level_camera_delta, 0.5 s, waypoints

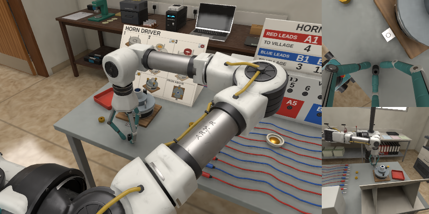R -114 552 533, 0 100 0, 100 0 -1, 24, tips 0 -19 199, 16 9 199, -16 9 199. Base. Camera 1385, 0 61 79, 100 0 0

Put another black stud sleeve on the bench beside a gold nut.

R500454502500499500501t500500500i500500500m500500500 B500500500
